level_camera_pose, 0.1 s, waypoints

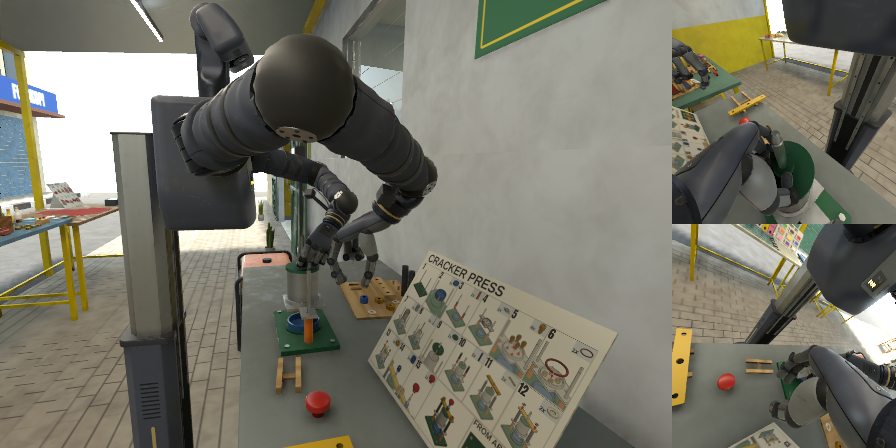R 35 215 625, 0 100 0, -90 0 44, 32, tips 15 23 125, 24 70 125, 7 70 126, -10 40 66, -21 39 59. L -91 277 904, -47 88 8, 14 -1 99, 15, tips 17 -25 107, 18 -66 108, 6 -45 63, -10 -42 56, -22 -42 51. Base. Camera 466, 0 17 98, 100 -1 0
R509554406500600500410500544032t500500500i500500500m500500500r500500500l500500500 L477569476453588508514499599015t500500500i500500500m500500500r500500500l500500500 B500500500

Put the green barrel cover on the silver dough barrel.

R509554406500600500410500543032t500500499l500500499 L477569476452588507514499599017t500502500i500498500l501501500 B500500499
